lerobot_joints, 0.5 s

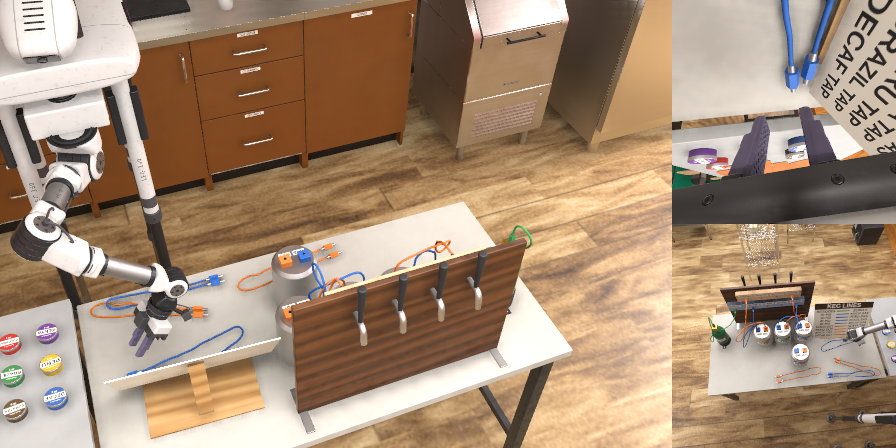R joints 25 105 -127 117 -103 88 -12, 650 20 830, 15 -60 -79, 97 24 0, 32. Torso joints 682. Base. Camera 1899 95 2450, -66 26 -71, 36 93 1
{"j1.pos": 25.2, "j2.pos": 104.8, "j3.pos": -126.5, "j4.pos": 117.3, "j5.pos": -102.5, "j6.pos": 87.9, "j7.pos": -12.2, "grip.pos": 29, "t1.pos": 681.9, "forward.pos": 0.0, "left.pos": 0.0, "turn_left.pos": 0.0}

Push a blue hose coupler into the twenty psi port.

{"j1.pos": 19.6, "j2.pos": 97.0, "j3.pos": -129.4, "j4.pos": 107.2, "j5.pos": -102.4, "j6.pos": 88.0, "j7.pos": -8.2, "grip.pos": 27, "t1.pos": 681.9, "forward.pos": 0.1, "left.pos": -0.1, "turn_left.pos": 0.0}
